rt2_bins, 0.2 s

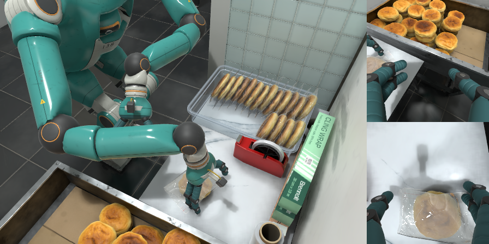R 637 -289 528, 21 10 -97, -24 -96 -15, 117, tips 0 -68 145, 12 66 147, -12 66 147. L 422 -325 615, 32 -69 -65, -90 -43 1, 70, tips 0 44 146, 12 -43 147, -12 -43 147. Camera 777 -659 1258, -33 57 -75, 88 48 -2

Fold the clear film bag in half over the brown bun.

0 126 125 129 128 128 128 17 128 128 128 128 128 128 128 128 128 128 128 128 128 128 128 115 128 128 128 128 128 128 128 128 128
